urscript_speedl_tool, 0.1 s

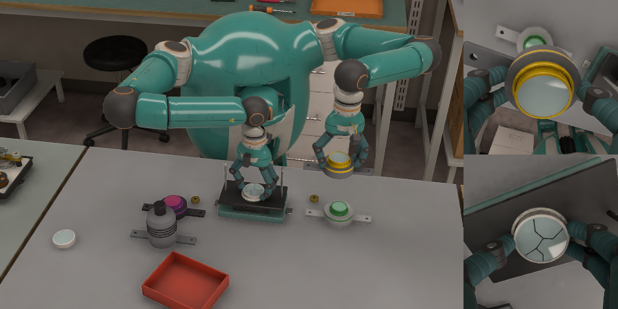R 40 986 1188, 0 100 1, 88 1 -47, 48, tips 0 -33 145, 12 32 147, -12 32 146. L 244 875 1151, -1 100 1, -99 -1 -12, 62, tips 0 42 145, 12 -38 147, -12 -36 147. Base. Camera 1051, -1 59 80, 100 2 0

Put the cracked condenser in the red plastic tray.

speedl(in_tool([0.000, 0.000, -0.010, 0.00, 0.00, 0.00]), a=5) # right
rq_move(190) # right
set_thumb([0.000, 0.010, -0.005]) # right
set_index([0.000, 0.000, 0.000]) # right
set_middle([0.000, 0.000, 0.000]) # right
speedl(in_tool([0.000, 0.000, 0.000, 0.00, 0.00, 0.00]), a=5) # left
rq_move(161) # left
set_thumb([0.000, 0.000, 0.000]) # left
set_index([0.000, 0.000, 0.000]) # left
set_middle([0.000, 0.000, 0.000]) # left
set_base([0.000, 0.000, 0.00])
